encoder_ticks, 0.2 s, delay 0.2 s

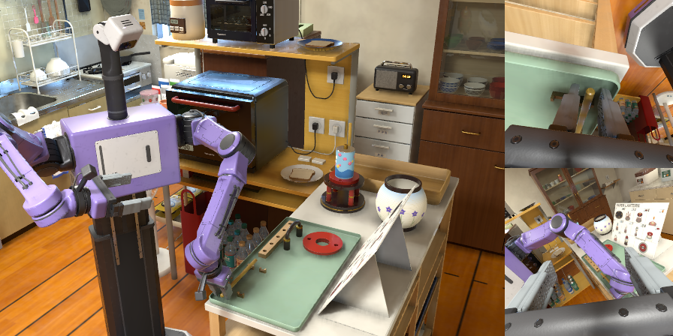R joints 138 28 24 78 75 -98 116, 546 -100 437, -18 97 -15, 96 13 -24, 94. L joints 97 8 48 70 83 95 -33, 506 129 28, -22 35 -91, -84 -54 0, 28. Torso joints 818. Base. Camera 1677 -392 1000, -80 43 -41, 48 88 -2
3615,2369,2321,2939,2896,928,3368,94,3151,2135,2597,2850,2990,3133,1677,28,818,0,0,2048

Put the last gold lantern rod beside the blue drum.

3615,2369,2322,2939,2896,928,3368,94,3147,2137,2595,2853,2987,3126,1678,0,818,0,0,2048
